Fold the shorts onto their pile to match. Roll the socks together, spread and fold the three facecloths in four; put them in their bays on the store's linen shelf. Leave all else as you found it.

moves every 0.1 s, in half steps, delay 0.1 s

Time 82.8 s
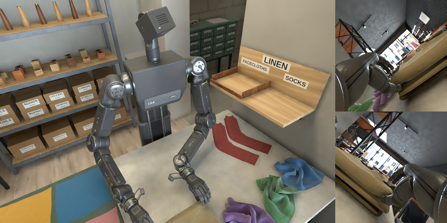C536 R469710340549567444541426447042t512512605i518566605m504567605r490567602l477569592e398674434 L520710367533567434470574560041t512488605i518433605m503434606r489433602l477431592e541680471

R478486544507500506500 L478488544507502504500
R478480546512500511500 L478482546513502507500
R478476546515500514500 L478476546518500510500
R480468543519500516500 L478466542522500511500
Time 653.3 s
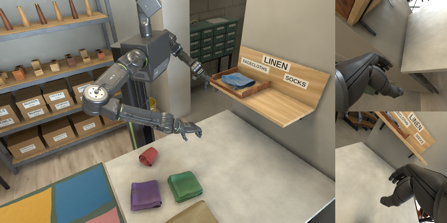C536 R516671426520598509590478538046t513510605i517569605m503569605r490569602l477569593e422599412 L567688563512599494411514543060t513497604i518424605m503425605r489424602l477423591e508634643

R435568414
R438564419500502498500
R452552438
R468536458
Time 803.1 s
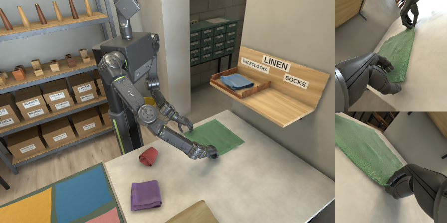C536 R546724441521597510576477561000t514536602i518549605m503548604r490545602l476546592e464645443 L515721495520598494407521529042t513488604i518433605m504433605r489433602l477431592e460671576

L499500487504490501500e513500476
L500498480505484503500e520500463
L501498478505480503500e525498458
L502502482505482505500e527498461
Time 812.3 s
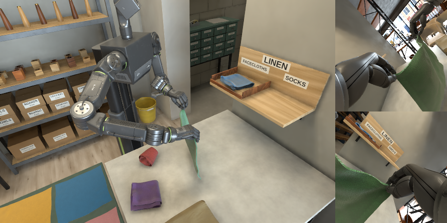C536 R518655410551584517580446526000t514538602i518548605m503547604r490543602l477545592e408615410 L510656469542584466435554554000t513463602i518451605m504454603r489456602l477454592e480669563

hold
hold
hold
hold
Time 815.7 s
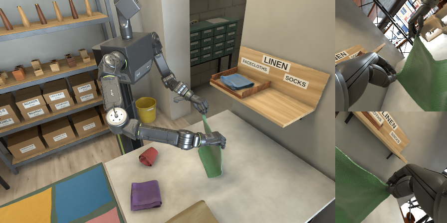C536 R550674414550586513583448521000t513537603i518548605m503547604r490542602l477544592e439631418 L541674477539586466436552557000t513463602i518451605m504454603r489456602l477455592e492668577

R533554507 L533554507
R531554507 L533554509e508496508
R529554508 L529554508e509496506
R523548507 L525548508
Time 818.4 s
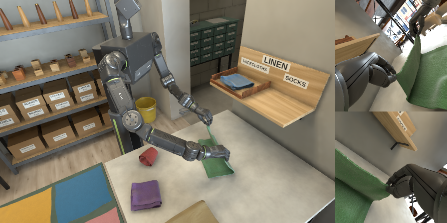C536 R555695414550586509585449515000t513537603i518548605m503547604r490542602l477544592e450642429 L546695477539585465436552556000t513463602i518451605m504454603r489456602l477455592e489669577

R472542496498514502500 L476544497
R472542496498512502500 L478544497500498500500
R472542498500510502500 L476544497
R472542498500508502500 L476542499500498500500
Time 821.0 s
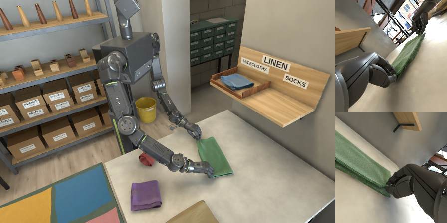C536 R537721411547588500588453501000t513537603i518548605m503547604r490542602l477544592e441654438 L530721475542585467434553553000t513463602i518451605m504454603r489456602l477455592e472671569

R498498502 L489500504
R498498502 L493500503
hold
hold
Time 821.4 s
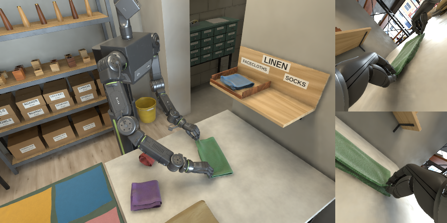C536 R537721411547588500588453500000t513537603i518548605m503547604r490542602l477544592e440654438 L528721475542585468433553552000t513463602i518451605m504454603r489456602l477455592e470671569

hold
Rt500505498i499494498r500501500l500501500 Lt500496498i499506498
R497498503498500498500t500499500i499497499m501500500r500504500l499504500 L497498503t500496499m500500501
R497496503t500492502i499502500m500504501r500507500l499508500 Lt500499500i500504499m500498501r500498500l500498500
R497496503t500492502i500502500m500503501r500508500l500507500 L497496503t500505501i500500499m500496501r500494500l500495500
R496494501t500486501i500509499m500509500r500510500l500509500 L497496503t500513502i500494500m500491501r500488500l500489500
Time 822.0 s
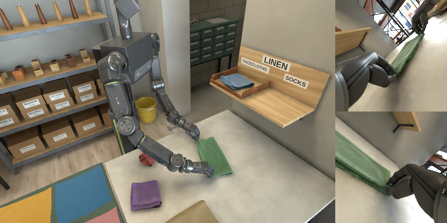C536 R537721411547588500588453501003t513533604i517549605m503549605r490547602l476549592e440654438 L528721475542585468433553552000t513464603i518451605m504453604r489455602l477454592e470671569

Rt500495500i500503500m500502500r500503500l500503500 L497496505t500508502i500498500m500496501r500494500l500495500
R495496503t500493500i500506500m500506500r500506500l500507500 L497496505t500510501i500493500m500493500r500492500l500494500
R497496503i500504500r500505500 Li500495500m500495500r500495500l500494500
Rm500504500 Lt500505500
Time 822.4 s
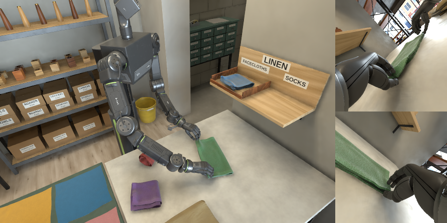C536 R536720411548588500588452501020t513523604i518556605m503556605r490556602l477558592e439654438 L528720476542585468433553552020t513477605i518444605m504444605r489444602l477444592e469671570

L498498502r500498500
hold
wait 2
R491494502t500498500i500501500m500501500r500502500l500502500 L494496507t500502500i500498500m500498500r500498500l500498500
R485492501500500502500t500497500i500503500m500503500r500503500l500503500 L488492510500502502500t500503500i500497500r500497500l500497500
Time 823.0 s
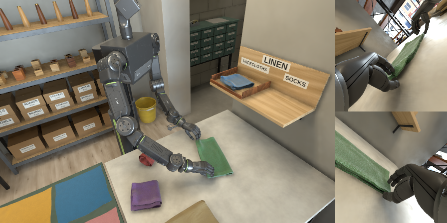C536 R536720411547588500588453501024t513521605i518558605m503558605r490558602l477559592e439654438 L527720476542585468433553552024t513479605i518443605m503442605r489442602l477441592e469671570

R477486501501500504500t500496500i500504500m500504500r500504500l500504500 L481486514502504502500t500504500i500496500m500496500r500496500l500496500
R473482502501500506500t500498500i500502500m500502500r500502500 L478482516503504503500t500502500i500498500m500498500r500498500
R473478502501500506500t500496500i500503500m500504500r500503500l500504500 L478480516503506505500t500504500i500496500m500496500r500496500l500496500
R473476502501500506500t500497500m500502500l500502500 L481478514503506505500t500502500i500498500m500498500r500498500l500498500
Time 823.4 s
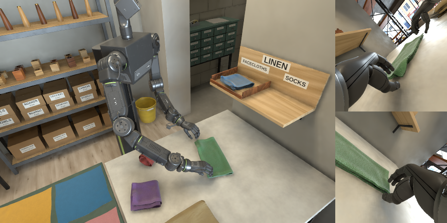C536 R533718411545589500589455500030t513518605i518561605m503561605r490562602l477563592e433652434 L525718478541586468433552553031t512482605i518439605m503439605r489438602l477437592e467671573

R477472503501502506500t500496500i500503500m500503500r500503500l500503500 L485474511505508505500t500503500i500497500m500497500r500497500l500497500
R479470504501504506500 L488474510505510505500t500502500
R481468504501504506500t500498500i500502500m500502500r500502500l500502500 L490472508507512508500t500503500i500498500m500498500r500498500
R483468504501506506500t500498500i500502500m500502500r500502500l500502500 L492470508507512508500i500498500m500498500r500498500l500498499
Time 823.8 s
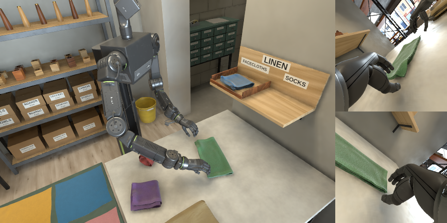C536 R529715411543590500590457499037t513514605i518564605m503564605r490565602l477566592e428649429 L522715479537587469434549557037t512485605i518436605m503436605r489435602l477434592e467672576

R485464503501506506500 L492468507507512508500
R485464503501506506500 L494468507507512508500t500501500l500498500
R487468501501506506500t500499500i500501500m500501500r500501500 L495472505505510507500m500499500
R489476502 L497478503505508505500
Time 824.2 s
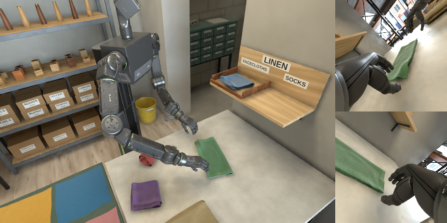C536 R527710411539592498592461496040t512513605i518566605m503566605r490566602l477568592e426640421 L521710480531590470436544563040t512487605i518434605m503434605r489434602l477431592e472671581

R494484501 L498486502
L498492502
hold
hold
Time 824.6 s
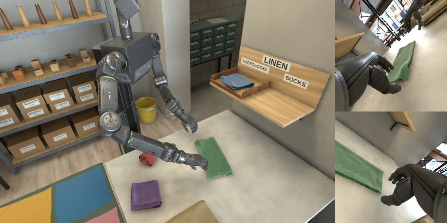C536 R526707411538593498592462494042t512512605i518566605m503567605r489567602l477568592e426634417 L521708480528591471437541566041t512487605i518434605m503433605r489434602l477431592e475671582

hold
R499498504
hold
L502498502
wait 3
R501496504500498508500l500501500 L501496506t501501500i500499500r500499500
R503494507500496516500t500499500i500501500m500501500r500501500l500502500 L504494511502502502500t501502500i500498500m500499500r500498500l500499500
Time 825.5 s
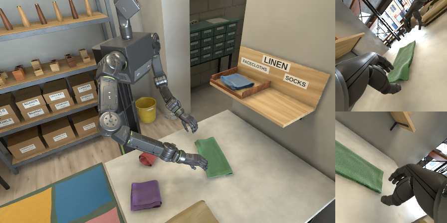C536 R526707411537593498593463494042t512512605i518566605m503567605r489567602l477568592e426633417 L521708480528591471437541566041t512487605i518434605m503433605r489433602l477431592e476671582

R507492508500492527500 L507490516t500502500
R505494507499490533500t500498500i500502500m500502500r500502500 L510490521503502505500t500502500m500498500r500498500l500499500
R505492505498490538500m500501500 L513490525503502505500i500499500m500499500
R501492504497490540500t500498500i500502500m500501500l500501500 L512490527505502505500i500499500m500499500l500499500
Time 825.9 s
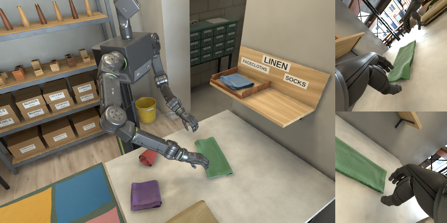C536 R526707413527596500596473498044t512511605i518567605m503568605r489568602l476570592e435624413 L522707482527592471437539567044t513489605i518432605m503432605r489432602l476430592e477671584

R502490502497490542500m500501500r500501500 L515492532t500501500i500499500m500499500
R503490505499488543500r500501500 L515492532505502503500t500501500i500499500r500499500
R506488511499492541500l501501500e603428535 L517494534503502503500t500501500m500499500
R508490518499496541500e583456534 L519496535503502503500
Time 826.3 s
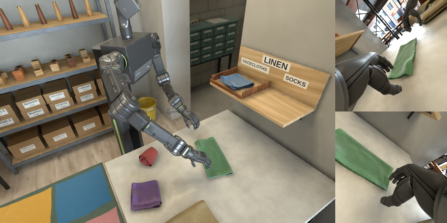C536 R526706414503600500600497505047t512510605i518569605m503569605r489570602l476571592e456605415 L524705487524593474437536569047t513490605i518431605m503431605r489431602l476429592e482669589

R512492531499504541500e564470535 L522498540503502503500
R515494544497512540500e563480538 L523502544503504503500
R520494560498520538500e564486543 L527502547503504503500
R525492575498522538500e563494547 L528504551503504503500
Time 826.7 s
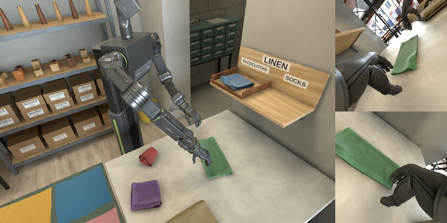C536 R527705418484599501599516504047t512509605i518569605m503569605r489570602l477572592e464601419 L527705492523594475437534570047t513491605i518431605m503431605r489430602l476429592e484668593

R525494583498522536500e558508545 L530504552
R524496587499522534500e546518543 L529504547502504502500
R516498585500526520500e537512535 L524504542502504502500
R510498584497530503500e525502524 L521504537
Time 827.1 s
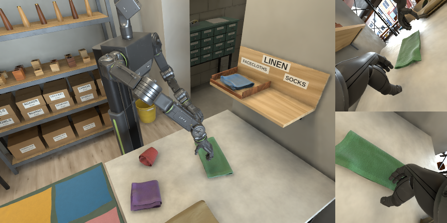C536 R531704430464593503593536493047t512509605i518569605m503569605r489570602l477572592e473601426 L532706500521595476438532572047t513491605i518431605m503431605r489430602l476429592e489665600

R506498583496534489500e519496516 L517506532502502502500
R504498583494536480500e508502508 L518506531503502503500
R502500584495536478500e500518502 L516506528
R502500584493536478500e492540498 L515506526503504503500
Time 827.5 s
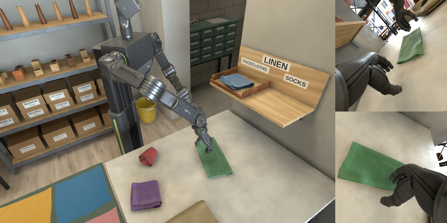C536 R533704444467594507590534474047t512509605i518569605m503569605r489570602l477572592e476601429 L536707506519595477439530573047t513491605i518431605m503431605r489430602l476429592e493662606

R503502579493536478500e486552497 L513506523
R505500573493538478500 L512506521
R504504566491534474500 L510506519502502500500
R505506562490532473500 L509504516
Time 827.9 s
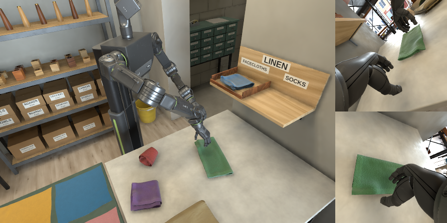C536 R534705456478597508587524457047t512509605i518569605m503569605r489570602l477572592e475607429 L538708509517596478440528575047t513491605i518431605m503431605r489430602l476429592e495660608

R506516559488528471500 L507504514
R504524554486526468500 L508504512
R503534550485524468500 L506504510
R504540546483522468500 L504504509
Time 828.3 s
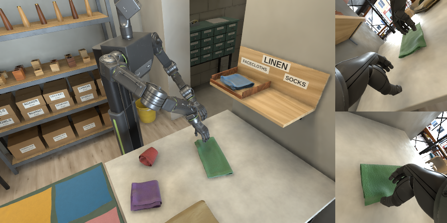C536 R535707466496600503580505440047t512509605i518569605m503569605r489570602l477572592e477617435 L540709512517596478440528575047t513491605i518431605m503431605r489430602l476429592e496659610

R504538540486520472500
R502532529489516477500e512546548 L501502504
R500520518493510484500
hold
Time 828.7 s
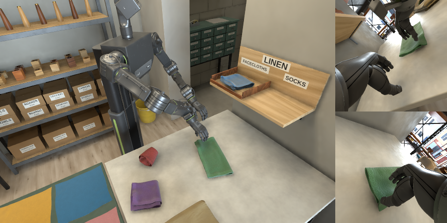C536 R537713472511599495573489432047t512509605i518569605m503569605r489570602l477572592e479626443 L540710513517596478440528575047t513491605i518431605m503431605r489430602l476429592e496658610

hold
hold
hold
hold
hold
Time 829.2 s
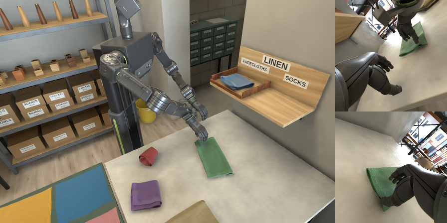C536 R537714472513599494572486432047t512509605i518569605m503569605r489570602l477572592e479626444 L540710513517596478440528575047t513491605i518431605m503431605r489430602l476429592e496658610

L496500499
R498500498 L494500499
hold
L496498499
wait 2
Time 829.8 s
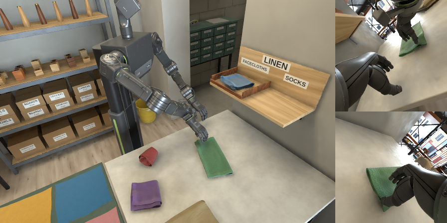C536 R537714472513599494572486432047t512509605i518569605m503569605r489570602l477572592e479626444 L540710513517596478440528575047t513491605i518431605m503431605r489430602l476429592e496658610

R495502503498500498500
R493508505497502497500
R489514506495504495500
R489518506493504492500e493530513
R490522506493504492500e487536513
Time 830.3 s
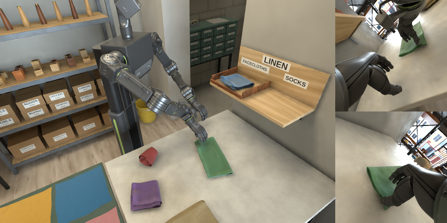C536 R536716473516598492570483431047t512509605i518569605m503569605r489570602l477572592e479629445 L540710513517596478440528575047t513491605i518431605m503431605r489430602l476429592e496658610

R493524503495504495500e485538513
R496524501e485534513
R498524498498502498500e485530511
R498520498e486528507
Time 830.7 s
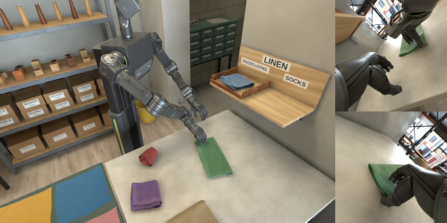C536 R536720473517598489569480430047t512509605i518569605m503569605r489570602l477572592e477634447 L540710513517596478440528575047t513491605i518431605m503431605r489430602l476429592e496658610

R498516498e487524505
hold
hold
hold
